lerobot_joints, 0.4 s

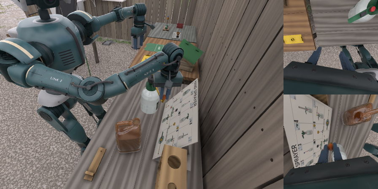R joints 82 5 -56 52 61 -111 111, 588 -70 306, 0 0 -100, -95 -32 0, 16. L joints 94 74 -74 119 -79 107 -150, 359 326 346, -2 1 -100, -30 -96 0, 59. Torso joints 438. Base. Camera 594 -553 746, -16 72 -68, 97 25 3
{"right_j1.pos": 81.7, "right_j2.pos": 4.6, "right_j3.pos": -55.6, "right_j4.pos": 52.1, "right_j5.pos": 61.2, "right_j6.pos": -110.5, "right_j7.pos": 110.7, "right_grip.pos": 15, "left_j1.pos": 93.6, "left_j2.pos": 74.0, "left_j3.pos": -73.8, "left_j4.pos": 119.4, "left_j5.pos": -78.6, "left_j6.pos": 107.4, "left_j7.pos": -149.8, "left_grip.pos": 54, "t1.pos": 437.8, "forward.pos": 0.0, "left.pos": 0.0, "turn_left.pos": 0.0}

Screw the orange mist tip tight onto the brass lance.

{"right_j1.pos": 79.5, "right_j2.pos": 2.8, "right_j3.pos": -49.8, "right_j4.pos": 52.0, "right_j5.pos": 54.7, "right_j6.pos": -112.8, "right_j7.pos": 153.4, "right_grip.pos": 0, "left_j1.pos": 93.5, "left_j2.pos": 74.0, "left_j3.pos": -73.9, "left_j4.pos": 119.4, "left_j5.pos": -78.7, "left_j6.pos": 107.4, "left_j7.pos": -149.9, "left_grip.pos": 54, "t1.pos": 437.8, "forward.pos": 0.1, "left.pos": 0.1, "turn_left.pos": 0.0}
